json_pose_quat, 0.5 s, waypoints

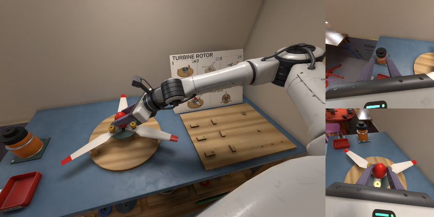R 538 -63 126, 54 57 -62, 73 -69 1, 52. L 540 303 227, 74 9 -67, 12 -99 0, 43. Base. Head -28 42. Camera 141 -40 497, 66 -35 -67, -47 -88 0
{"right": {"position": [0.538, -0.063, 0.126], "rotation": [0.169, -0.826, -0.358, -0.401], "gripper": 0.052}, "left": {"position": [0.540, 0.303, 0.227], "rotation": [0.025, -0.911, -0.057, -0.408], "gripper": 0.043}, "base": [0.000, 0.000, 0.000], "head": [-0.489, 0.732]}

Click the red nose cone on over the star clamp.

{"right": {"position": [0.539, -0.063, 0.102], "rotation": [0.168, -0.831, -0.354, -0.394], "gripper": 0.042}, "left": {"position": [0.542, 0.303, 0.226], "rotation": [0.025, -0.911, -0.057, -0.407]}}
